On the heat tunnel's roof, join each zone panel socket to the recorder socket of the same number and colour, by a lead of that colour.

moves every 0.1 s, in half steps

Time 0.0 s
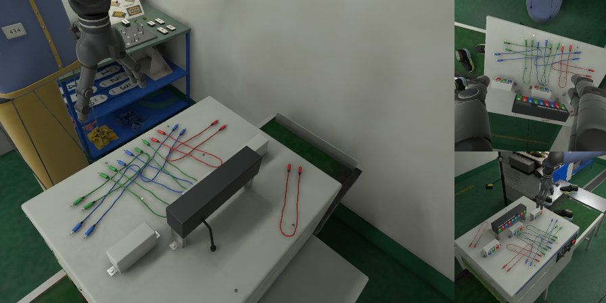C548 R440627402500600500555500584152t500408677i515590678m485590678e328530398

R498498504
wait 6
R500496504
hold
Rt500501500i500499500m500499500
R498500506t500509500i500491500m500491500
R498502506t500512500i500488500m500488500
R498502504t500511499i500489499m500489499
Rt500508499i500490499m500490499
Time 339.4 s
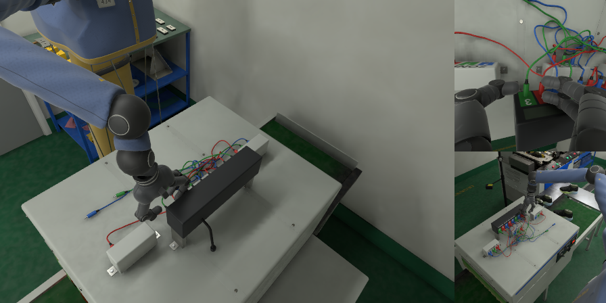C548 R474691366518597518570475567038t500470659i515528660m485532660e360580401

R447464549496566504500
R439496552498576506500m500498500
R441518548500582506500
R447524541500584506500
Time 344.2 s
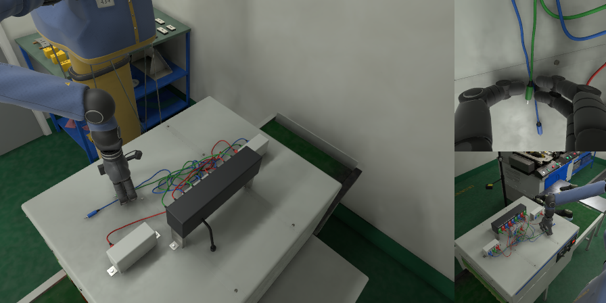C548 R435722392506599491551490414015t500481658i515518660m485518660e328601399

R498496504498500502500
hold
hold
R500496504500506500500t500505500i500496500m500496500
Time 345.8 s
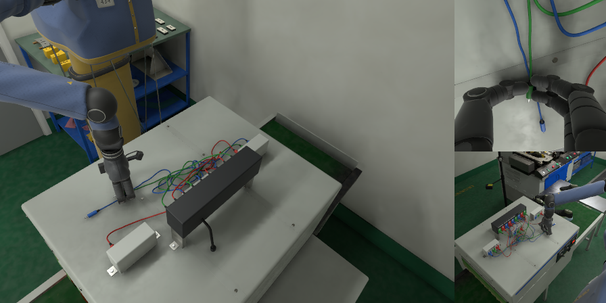C548 R435722392504599490544490411003t500486659i515510660m485513660e329601399

R500480500
R498464494500496500500
R495450476502472502500e488478504
R491448456506446506500e488474504
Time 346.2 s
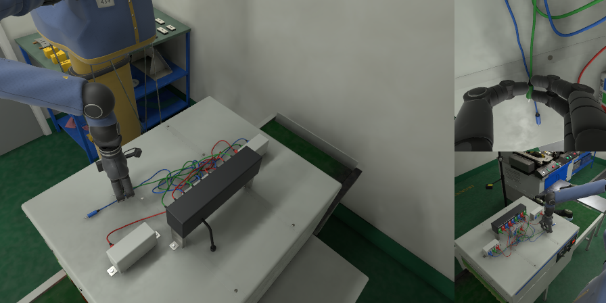C548 R434716390504600491551490415003t500486659i515510660m485513661e327599399

R491458444508430506500e496476504
R491476444508424508500
R492482442504426508500
R491486444502436508500
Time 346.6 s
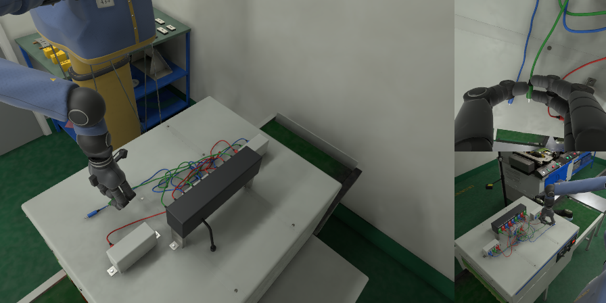C548 R432710377502600498588497452003t500486659i515510660m485513661e328594400

R491490456502454506500
R493492470500474504500
R496494486498490502500
Re506494500
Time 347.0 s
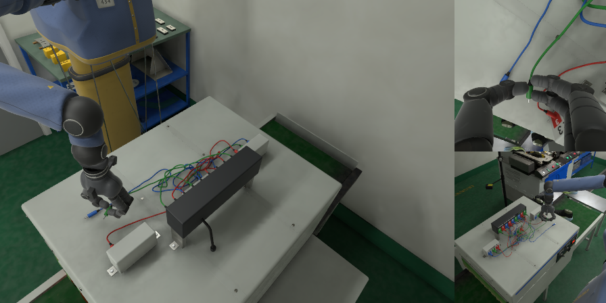C548 R431709369500600500596500473003t500486659i515510660m485513661e331593399

R500496502
R500498502500500500500
R500498502
hold
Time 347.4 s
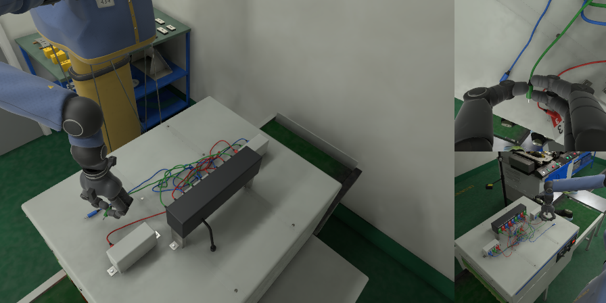C548 R431709369499600500596500473003t500486659i515510660m485513661e331592399

R500496504
R498496502500496500500
R498494498500492500500
R496494494502492500500
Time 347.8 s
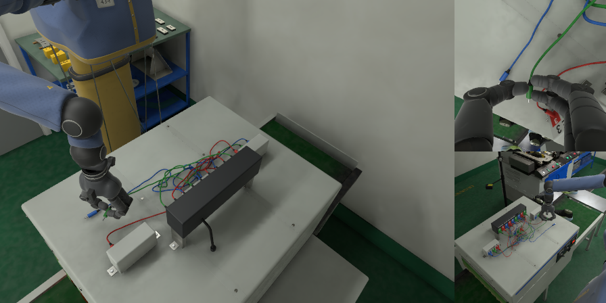C548 R431709368500600500597500476003t500486659i515510660m485513661e331592400

R496496492502492502500
R496498492500492502500
R496496494500490502500
R496496494500490502500
